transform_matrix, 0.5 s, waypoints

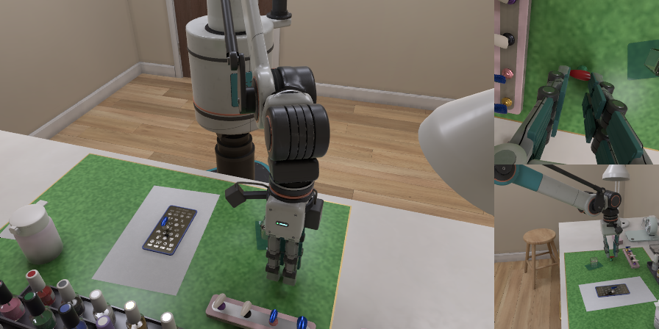R 832 -279 38, 3 -3 -100, -70 71 -4, 24. Camera 1172 -508 545, -73 35 -59, 44 90 -2
matrix: -0.712 -0.702 0.029 0.832 -0.703 0.711 -0.034 -0.279 0.004 -0.045 -0.999 0.038; gripper: 0.024

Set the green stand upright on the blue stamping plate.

matrix: -0.712 -0.702 0.029 0.832 -0.702 0.711 -0.031 -0.278 0.001 -0.043 -0.999 0.063; gripper: 0.020
